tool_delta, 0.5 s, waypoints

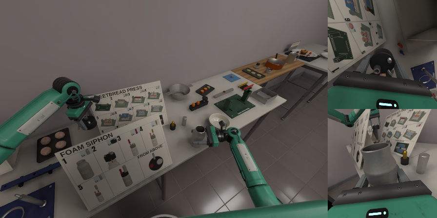R 174 636 422, -99 15 6, 6 0 100, 68. L -381 505 424, 0 100 1, -9 1 -100, 68. Base. Camera 705, 0 70 71, 100 0 0

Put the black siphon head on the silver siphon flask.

R500500500500500500489 L632489374500500460489 B500500500
